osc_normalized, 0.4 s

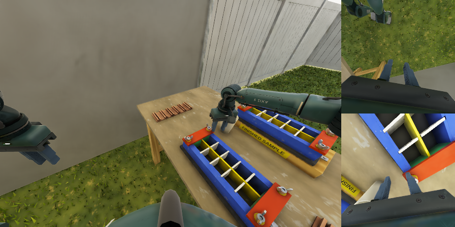R 536 -249 104, 1 0 -100, -13 99 0, 42. L 298 368 215, -1 0 -100, -2 100 0, 30. Base. Head 0 38. Camera 115 -1 532, 79 0 -61, 0 -100 0

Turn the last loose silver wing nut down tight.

[0.032, 0.139, 0.002, -0.003, 0.003, 0.520, 0.24, 0.000, 0.000, 0.000, 0.000, 0.000, 0.000, 0.45, 0.000, 0.000, 0.000, 0.000, 0.000]
